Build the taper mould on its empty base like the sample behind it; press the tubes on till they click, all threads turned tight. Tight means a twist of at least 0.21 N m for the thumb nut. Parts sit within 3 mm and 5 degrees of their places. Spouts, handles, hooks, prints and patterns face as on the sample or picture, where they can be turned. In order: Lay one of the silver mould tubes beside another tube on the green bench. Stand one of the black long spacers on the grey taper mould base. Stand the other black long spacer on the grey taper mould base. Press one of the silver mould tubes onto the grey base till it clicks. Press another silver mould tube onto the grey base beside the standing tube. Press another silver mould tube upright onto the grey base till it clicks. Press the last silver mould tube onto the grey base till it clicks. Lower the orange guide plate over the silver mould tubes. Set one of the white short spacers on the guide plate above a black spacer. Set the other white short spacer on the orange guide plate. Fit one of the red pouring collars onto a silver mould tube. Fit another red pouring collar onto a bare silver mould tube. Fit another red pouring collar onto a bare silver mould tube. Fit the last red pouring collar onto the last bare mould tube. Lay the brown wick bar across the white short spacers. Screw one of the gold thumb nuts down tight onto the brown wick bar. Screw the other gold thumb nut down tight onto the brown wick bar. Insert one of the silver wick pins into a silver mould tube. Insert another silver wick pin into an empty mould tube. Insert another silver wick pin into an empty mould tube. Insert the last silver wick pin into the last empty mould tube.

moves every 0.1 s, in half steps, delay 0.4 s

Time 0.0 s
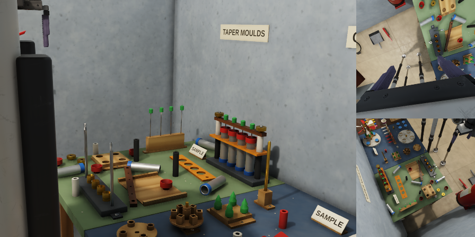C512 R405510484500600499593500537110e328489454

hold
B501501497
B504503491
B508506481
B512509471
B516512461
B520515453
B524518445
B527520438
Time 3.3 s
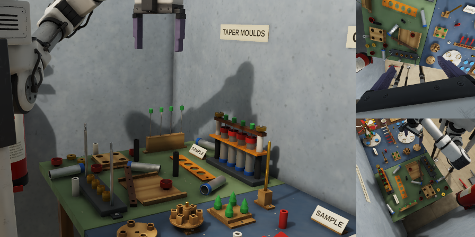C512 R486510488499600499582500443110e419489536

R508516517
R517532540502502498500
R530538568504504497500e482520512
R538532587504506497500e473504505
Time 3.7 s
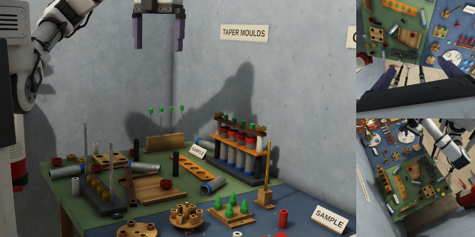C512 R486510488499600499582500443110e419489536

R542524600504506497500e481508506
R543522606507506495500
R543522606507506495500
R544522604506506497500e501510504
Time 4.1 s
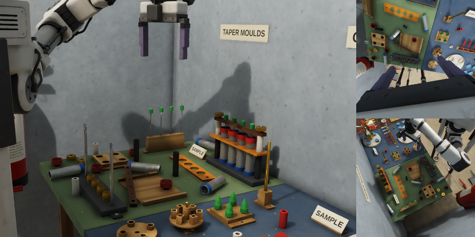C512 R491517500501600501580500441110e416492538

R544524602504504497500e500494498
R546524604505504495500e506498499
R546528604507506495500
R546532602507506495500
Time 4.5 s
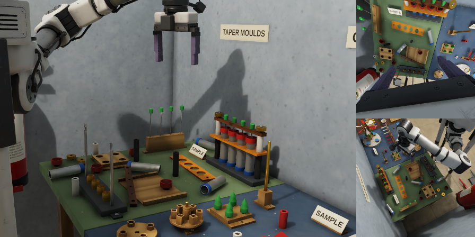C512 R499522521503600504578500437110e416496539

R544538600505506495500
R542540600505504495500
R542546598507506495500
R543552594507506495500
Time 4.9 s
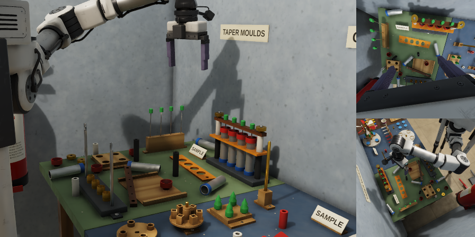C512 R508528542506600508576500434110e419498540

R541560590507506493500
R540566588505504493500
R536574581505504495500
R535580575505506495500
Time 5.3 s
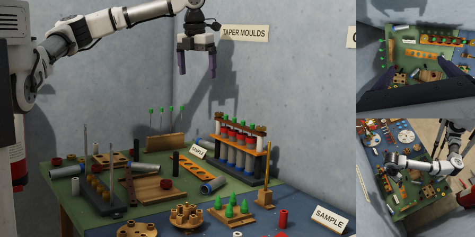C512 R516537562509599511573500432110e425504541

R530588566507506495500
R527594558507506495500
R523600545505504495500
R520604537505504495500
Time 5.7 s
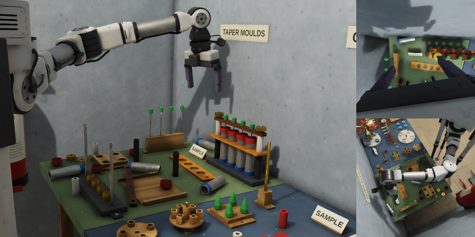C512 R523552579513598513570500429110e432512541

R513602526505504495500
R510592517505506495500
R505578509503504494500
R503560504502502496500
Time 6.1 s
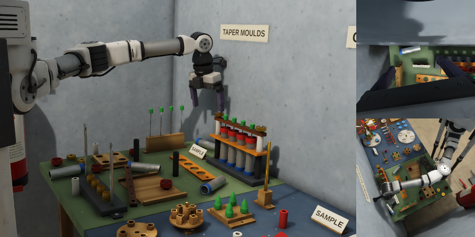C512 R527572589517597516568500427110e436522541

R502534502
hold
R500500500
hold
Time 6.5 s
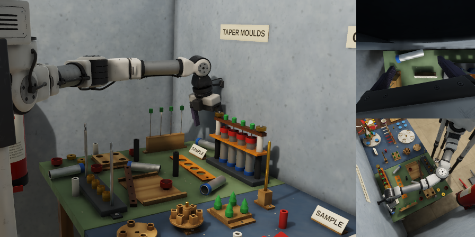C512 R529588591520596517566500425110e435531542

hold
R500504502
R499508506500502500500
R499510508
R501510508
R501510508
